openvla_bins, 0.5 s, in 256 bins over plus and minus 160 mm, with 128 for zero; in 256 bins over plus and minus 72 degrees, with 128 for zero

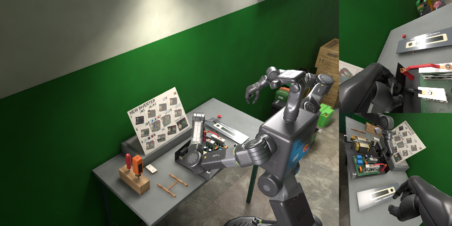R 523 -70 2015, 1 82 57, -100 0 1, 7, tips 15 31 124, 15 62 125, 6 43 74, -10 40 66, -21 39 60. L 196 132 2015, 0 82 57, -11 57 -82, 18, tips 15 -24 124, 15 -70 126, 7 -43 74, -10 -40 66, -21 -39 60. Base. Camera 1375, -1 -82 -57

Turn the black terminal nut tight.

128 128 128 128 128 128 19 128 128 128 128 128 128 128 128 128 128 128 128 128 128 128 128 127 128 128 94 104 47 128 128 128 128 128 128 128 128 128 128 128 128 128 128 128 128 128 128
